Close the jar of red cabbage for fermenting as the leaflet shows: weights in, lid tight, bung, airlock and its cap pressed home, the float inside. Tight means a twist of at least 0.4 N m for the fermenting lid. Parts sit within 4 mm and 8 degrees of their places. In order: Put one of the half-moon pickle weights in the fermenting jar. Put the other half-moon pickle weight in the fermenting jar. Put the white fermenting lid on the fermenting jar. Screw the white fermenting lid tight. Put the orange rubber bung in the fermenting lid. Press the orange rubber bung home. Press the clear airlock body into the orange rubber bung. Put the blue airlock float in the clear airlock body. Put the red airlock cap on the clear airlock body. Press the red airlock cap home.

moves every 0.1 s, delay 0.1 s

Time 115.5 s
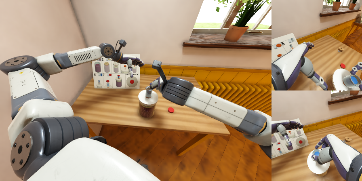C544 R521585343446572543562501578014t515526624i516567625m507543570r490541561l478540554e603569266 L505582378556577470453500412096t515531612i521375612m504375613r488374610l471379589e397551325 E536544

Rm500500502r500500502l500500502
Rr500500502
R501494500t500488500i500512500m499501502r500500502
R503483498500501500500t500483500i500517500r500500502l501500502e501488501
R513483492500503500500t500485500e508487495
R527494483500504500500m500500501r500499501e519495483
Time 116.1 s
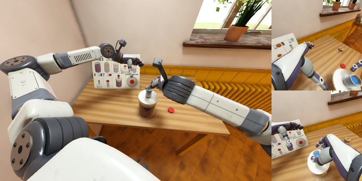C544 R521582343446572543563501578029t515516625i515578626m506543573r490541565l478540558e603567266 L505582378556577470453500412096t515531612i521375612m504375613r488374610l471379589e397551325 E536544

R538508479500505499500r500499501l500499501e527506473
R541519479499505499500e527512469
R539529485499505499500e523516469
R535535492499506499500e519519471
R531538500499506499500e513520476
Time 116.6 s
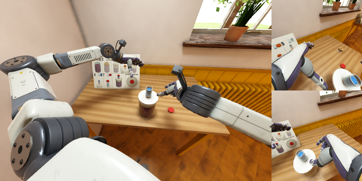C544 R539587334451573547569500572041t515508625i516585625m506543574r490540566l478539560e615570253 L505582378556577470453500412096t515531612i521375612m504375613r488374610l471379589e396551326 E536544

R529541505499506499500e508521480
R527542509499505499500e504520484
R525543512499505500500e501520488
R523543515499506500500e498520492
R522543516499506499500e496519495
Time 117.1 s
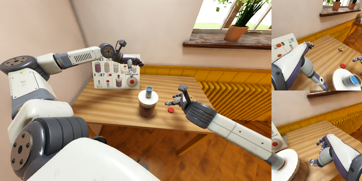C544 R554608337457575550576500565041t515508625i516585625m506543574r490540566l478539560e619581243 L505583378556577470453500412096t515531612i521375612m504375613r488374610l471379589e397551326 E536544

R521544515500506499500e494519496
R520545514500506499500e492521497
R516540512500505499500e492518499
R510531508499504499500
R505520504
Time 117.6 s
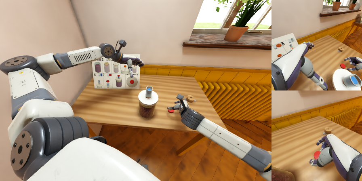C544 R565631344463576553582500557041t515508625i516585625m506543574r490540566l478539560e616591241 L505583378556577470453500412096t515531612i521375612m504375613r488374610l471379589e397551325 E536544

R502510502
R501504500
hold
R500500500500501500500
hold
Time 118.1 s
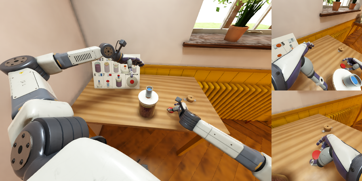C544 R567637345464576554583500555041t515508625i516585625m506543574r490540566l478539560e615594241 L505582378556577470453500412096t515531612i521375612m504375613r488374610l471379589e397551325 E536544

hold
hold
R501506500
R501512499
R500516499500499500500
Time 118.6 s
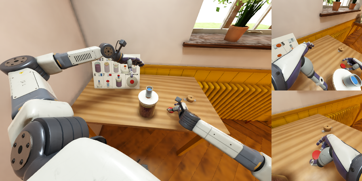C544 R567638345465576554584500555041t515508625i516585625m506543574r490540566l478539560e615594241 L505582378556577470453500412096t515531612i521375612m504375613r488374610l471379589e397551325 E536544

R500515500
R500511500e498503500
R500507500e499501501
Re500500501
hold
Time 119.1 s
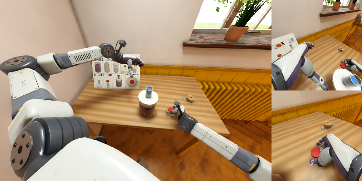C544 R567644345464576554583500555041t515508625i516585625m506543574r490540566l478539560e613597240 L505583378556577470453500412096t515531612i521375612m504375613r488374610l471379589e397551325 E536544

hold
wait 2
Rt500512500i500488500
hold
Rt500511500i500488500
Rt500501500i500497500
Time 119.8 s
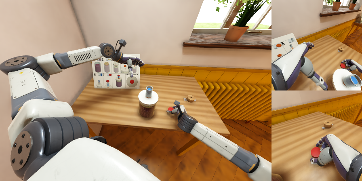C544 R567644345464576554583500555028t515517625i515576625m506543574r490540566l478539560e613597241 L505582378556577470453500412096t515531612i521375612m504375613r488374610l471379589e397551325 E536544

Rt500504499i500494499m500500498r500501498l500501498
Rt501509498i501490498m500500497r500500497l501500497
Rt501510498m500500497l501501497
Rt501512498i501489498m500500497r500500497l501501497
Rm500500497r500500497
Ri501488498m500500497l500500498
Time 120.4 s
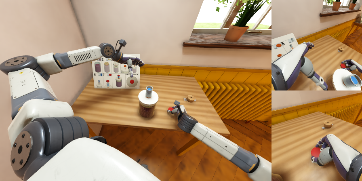C544 R567644345464576554583500555023t515519624i516573625m506543571r491540563l479540556e613597241 L505582378556577470453500412096t515531612i521375612m504375613r488374610l471379589e397551325 E536544

Rm500500497r500500497l500500498
R500496500
R500487500i501489498m500500497r500501497l500501498
R497473500500499500500
R492458499500496500500t500512498m500500497r499501498l500501498e508478506
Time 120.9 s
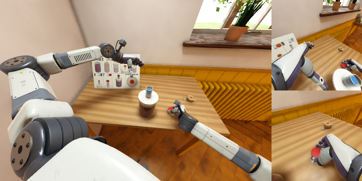C544 R567642345464576554583500556023t515519624i515572625m506543566r491540559l479540553e614596241 L505582378556577470453500412096t515531612i521375612m504375613r488374610l471379589e397551325 E536544

R486450499500494500500e509472509
R483448499500494500500m500501498r499501499e506472511
R481448499500494500500e502475513
R480448499500494500500e501473514
R478449499500494500500m500501500r500502499e499473515
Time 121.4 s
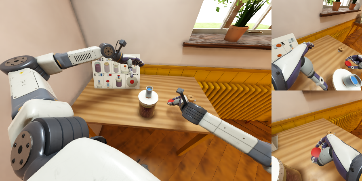C544 R560617345460576551578500562024t515519624i515572625m506544563r490542557l478541551e617584245 L505582378556577470453500412096t515531612i521375612m504375613r488374610l471379589e397551325 E536544

R477450499500494500500e497472516
R476451499500494500500e494474517
R473453499500494500500e491474519
R468456499500494500500e488474521
R463460499500494500500
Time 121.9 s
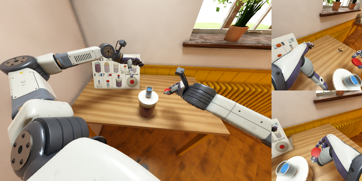C544 R547591344455576546571500570024t515519624i515572625m506545563r490543556l478541551e615570254 L505583378556577470453500412096t515531612i521375612m504375613r488374610l471379589e397551326 E536544

R457470498499494500500
R452484498499494500500
R456497498500495500500
R470508499501497500500e485501513
R485512499500498500500
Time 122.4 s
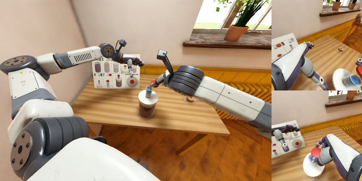C544 R525578343450577541563500577024t515519624i515572625m506545563r490543556l478541551e604562266 L505582378556577470453500412096t515531612i521375612m504375613r488374610l471379589e397551325 E536544

R495509500
R500505500
hold
hold
hold
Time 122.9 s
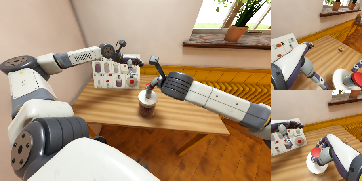C544 R521582343450577540562500578024t515519624i515572625m506545563r490543556l478541551e602563268 L505583378556577470453500412096t515531612i521375612m504375613r488374610l471379589e397551325 E536544

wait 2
R500501501
R499502501
R499503501
R500504501
R500505500
R500504500
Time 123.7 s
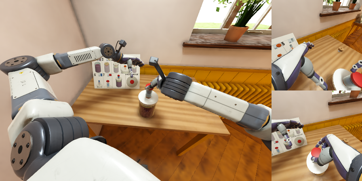C544 R521584343450577540562500578024t515519624i515572625m506545563r490543556l478541551e602564268 L505583378556577470453500412096t515531612i521375612m504375613r488374610l471379589e397551325 E536544

R500504500
R500504500
R500504500
R500504500
R500504500
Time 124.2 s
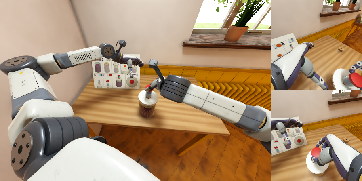C544 R520586343450577540562500578024t515519624i515572625m506545563r490543556l478541551e602566268 L505583378556577470453500412096t515531612i521375612m504375613r488374610l471379589e397551325 E536544

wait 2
R500500500
hold
Rt501506499i501494499
Rt500501500i500499500
Rt500498500i500502500
Rt500496500i500504500
Rt500495500i500504500
Rt500497500i500504500m500500501
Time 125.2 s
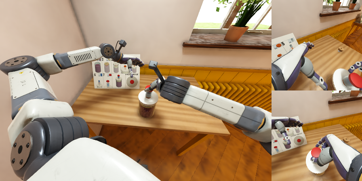C544 R521587343450577540562500578028t515517624i515575625m506545563r490543556l478541551e602566268 L505583378556577470453500412096t515531612i521375612m504375613r488374610l471379589e397551325 E536544

Rm500499505r500500503l500499504
Rm500498507r500498506l500499503
R500496500m500499508r500496505l501497504
R500488500m500500506r500498505l501499504
R506486505r500501503l501499504
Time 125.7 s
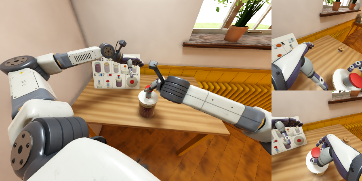C544 R520586343450577540562500578032t515514624i515579625m506543570r490541561l478540555e602566268 L505583378556577470453500412096t515531612i521375612m504375613r488374610l471379589e397551325 E536544

R517492515m500500502r500501503e506494496
R520499518r500500502l500500502e508497494
R512503510m500500501
R503503502r500499501
hold
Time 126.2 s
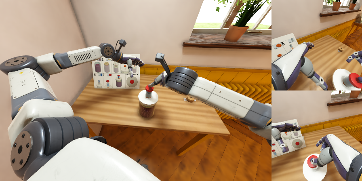C544 R526583348450577540562500578032t515514624i515579625m506543574r490541565l479539559e604563266 L505582378556577470453500412096t515531612i521375612m504375613r488374610l471379589e396551325 E536544

hold
hold
hold
hold
hold
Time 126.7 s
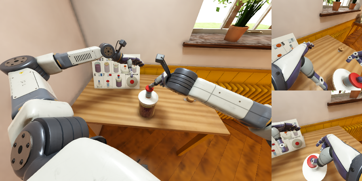C544 R527583348450577540562500578032t515514624i515579625m506543574r490540566l479539559e604564266 L505583378556577470453500412096t515531612i521375612m504375613r488374610l471379589e397551325 E536544

R500503500
R500508501
R500511501
R500512500
R499509501
Rt495500500
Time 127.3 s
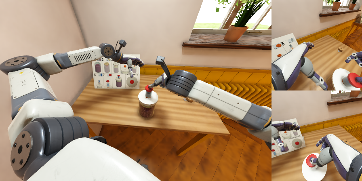C544 R527585349449576540562500579032t519514624i515579625m506543574r490540566l479539559e604566266 L505582378556577470453500412096t515531612i521375612m504375613r488374610l471379589e396551326 E536544

Rt493500500
R498508502t493500500
Rt492500500
R498509502t491500500
Rt490500500
hold
Rt489500500
Rt489500500
Rt488500500
R499498502500500499500t487500500
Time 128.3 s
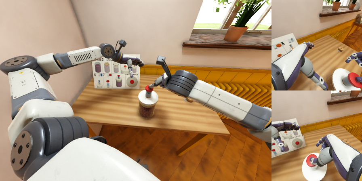C544 R527585349448576540562501579031t518515624i515579625m506543574r490540566l479539559e605566266 L505582378556577470453500412096t515531612i521375612m504375613r488374610l471379589e397551326 E536544

R499493502500500498500
R505485497t489499499
R517475487t495500499
R530474476t505499500e524486478
R538483469t509500500e532493467
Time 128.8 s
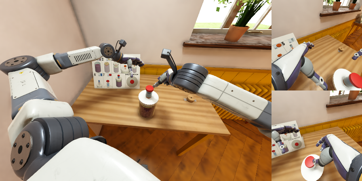C544 R531577345449577540562500579032t505515624i515579625m506543574r490540566l479539559e607562264 L505583378556577470453500412096t515531612i521375612m504375613r488374610l471379589e397551325 E536544

R543491466e534498459
R544495466t505500500e533499454
R537496471
R525497480
R513498490
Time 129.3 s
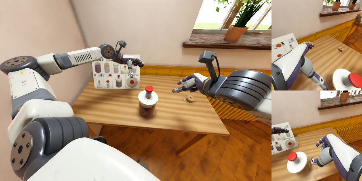C544 R552573329449576540562500579032t515514624i515579625m506543574r490540566l479539559e623561243 L505583378556577470453500412096t515531612i521375612m504375613r488374610l471379589e396551326 E536544

R505500497
hold
hold
hold
hold
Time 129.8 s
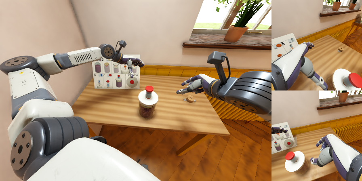C544 R554573327449577540562500579032t515514624i515579625m506543574r490540566l479539559e626562239 L505583378556577470453500412096t515531612i521375612m504375613r488374610l471379589e397551325 E536544

hold
hold
hold
hold
hold
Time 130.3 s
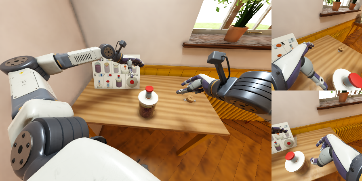C544 R554573327449577540562500579032t515514624i515579625m506543574r490540566l479539559e626562239 L505583378556577470453500412096t515531612i521375612m504375613r488374610l471379589e397551325 E536544

done
